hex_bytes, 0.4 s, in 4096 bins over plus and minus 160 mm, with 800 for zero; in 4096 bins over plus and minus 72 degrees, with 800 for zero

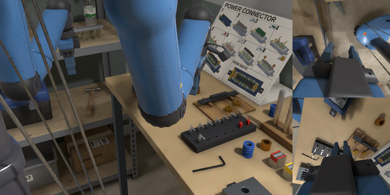R 139 441 812, 0 100 2, 38 -2 93, 17. L -286 439 996, 2 99 11, 21 10 -97, 54. Base. Camera 545, -1 50 87, 100 2 0

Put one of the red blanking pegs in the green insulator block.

37B72D7FC7F07FBABBD2D8008008008008008006DC800800800
